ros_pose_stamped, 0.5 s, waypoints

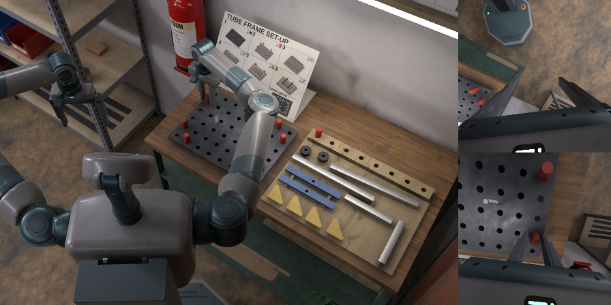R 767 -164 58, 1 0 -100, 58 81 0, 35. L 524 237 237, 0 0 -100, 0 100 0, 128. Base. Camera -490 -259 1510, 57 1 -82, -2 -100 -2
right_pose: {position: {x: 0.7667, y: -0.1640, z: 0.0580}, orientation: {x: 0.307, y: 0.952, z: 0.001, w: 0.003}}
right_gripper: {position: 0.0352}
left_pose: {position: {x: 0.5244, y: 0.2375, z: 0.2372}, orientation: {x: 0.000, y: -1.000, z: 0.000, w: 0.001}}
left_gripper: {position: 0.1280}
base: {forward: 0.0000, left: 0.0000, turn_left: 0.000}

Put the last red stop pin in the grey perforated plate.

right_pose: {position: {x: 0.7626, y: -0.1742, z: 0.1054}, orientation: {x: 0.307, y: 0.952, z: 0.000, w: 0.003}}
left_pose: {position: {x: 0.5245, y: 0.2375, z: 0.2372}, orientation: {x: 0.000, y: -1.000, z: 0.000, w: 0.000}}
